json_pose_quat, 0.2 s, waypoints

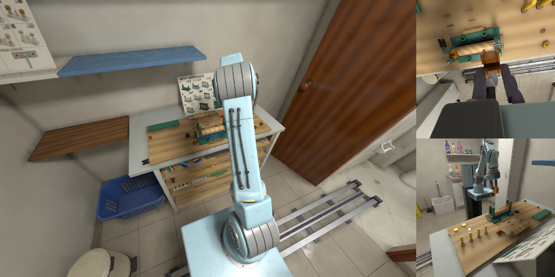R 646 -173 1129, 25 1 -97, 3 -100 0, 24. Base. Camera 16 156 1543, 65 -25 -72, -35 -94 0
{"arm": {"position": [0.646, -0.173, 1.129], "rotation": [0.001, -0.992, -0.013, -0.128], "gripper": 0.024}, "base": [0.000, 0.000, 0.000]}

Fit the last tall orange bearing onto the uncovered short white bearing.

{"arm": {"position": [0.645, -0.197, 1.111], "rotation": [0.000, -0.992, -0.005, -0.128], "gripper": 0.000}}
